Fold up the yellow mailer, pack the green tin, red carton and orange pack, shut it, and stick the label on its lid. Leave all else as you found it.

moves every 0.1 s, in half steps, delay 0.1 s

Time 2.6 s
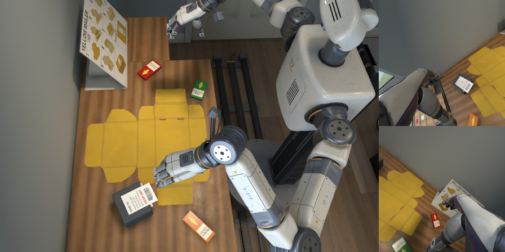C561 R509720462500600500400500492096t515488623i521606624m504606625r487607622l472604602e558705537 L505712329500600500600500508096t515512623i521394624m504394625r487393622l472396602e577709280

R500458500e500458500 L500458500e500458500
R500460500e502458501 L500462500e503458499
R500468500e504462502 L500470500e505462498
R500478500e503470503 L500478500e505470498
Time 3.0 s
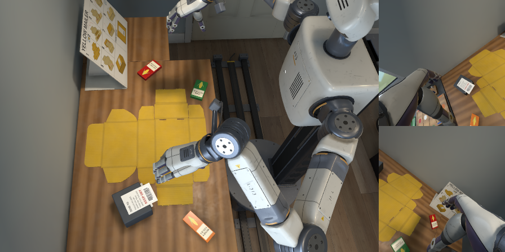C561 R509711462500600500400500492096t515488623i521606624m504606625r487607622l472604602e558696537 L505704329500600500600500508096t515512623i521394624m504394625r487393622l472396602e577700280

R500488500 L500488500
hold
hold
hold
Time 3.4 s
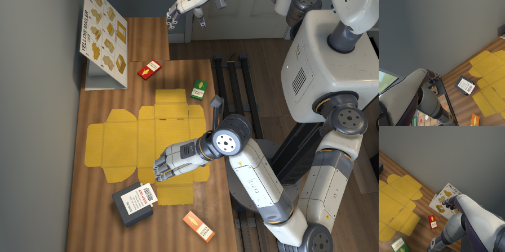C561 R509709462500600500400500492096t515488623i521606624m504606625r487607622l472604602e558693537 L505701329500600500600500508096t515512623i521394624m504394625r487393622l472396602e578697280

hold
hold
B500499500
B500494500
B500490501
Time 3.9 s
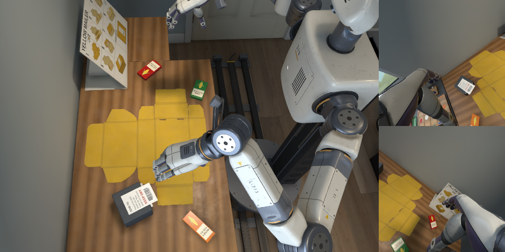C561 R509708462500600500400500492096t515488623i521606624m504606625r487607622l472604602e558693537 L505701329500600500600500508096t515512623i521394624m504394625r487393622l472396602e578697280

B500490501
hold
hold
hold
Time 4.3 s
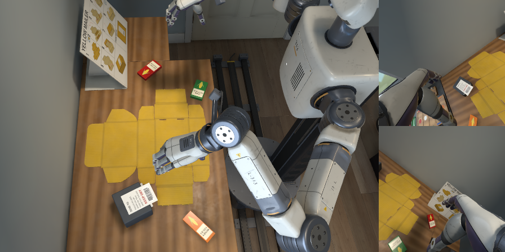C561 R508709467500600500400500492096t515488623i521606624m504606625r487607622l472604602e558693541 L504701334500600500600500508096t515512623i521394624m504394625r487393622l472396602e578697284

hold
hold
hold
hold
